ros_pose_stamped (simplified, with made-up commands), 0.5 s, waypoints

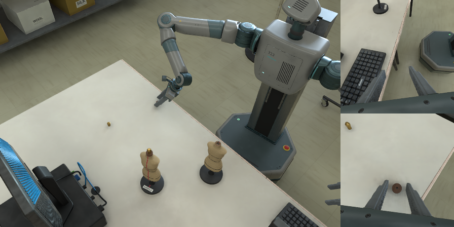R 496 -498 750, 25 -51 -82, -90 -44 0, 51. L 487 488 853, 13 -54 -83, -97 -24 0, 67. Base. Camera 1343 307 2048, -49 -41 -77, -65 76 0
right_pose: {position: {x: 0.4956, y: -0.4981, z: 0.7497}, orientation: {x: 0.810, y: -0.506, z: 0.252, w: 0.159}}
right_gripper: {position: 0.0511}
left_pose: {position: {x: 0.4866, y: 0.4880, z: 0.8529}, orientation: {x: 0.752, y: -0.590, z: 0.231, w: 0.181}}
left_gripper: {position: 0.0674}
base: {forward: 0.0000, left: 0.0000, turn_left: 0.000}

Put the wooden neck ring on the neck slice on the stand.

right_pose: {position: {x: 0.4964, y: -0.4980, z: 0.7630}, orientation: {x: 0.810, y: -0.506, z: 0.252, w: 0.159}}
right_gripper: {position: 0.0000}
left_pose: {position: {x: 0.4864, y: 0.4879, z: 0.8530}, orientation: {x: 0.752, y: -0.590, z: 0.231, w: 0.180}}
